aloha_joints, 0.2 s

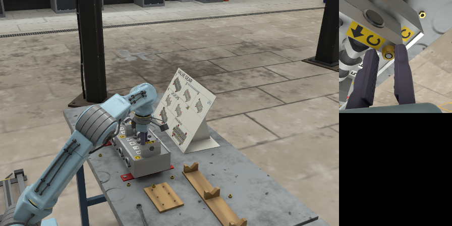R joints 16 36 61 84 -60 94 -122, 546 189 182, -1 0 -100, -64 -77 1, 20. Torso joints 439. Base. Camera 83 -1005 922, 39 81 -43, 90 -43 1
[0.271, 0.629, 1.067, 1.472, -1.043, 1.647, -2.121, 0.28, 0.439, 0.000, 0.000, 0.000]

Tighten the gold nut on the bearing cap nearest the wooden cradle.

[0.271, 0.629, 1.067, 1.472, -1.043, 1.646, -2.122, 0.00, 0.439, 0.000, 0.000, 0.000]
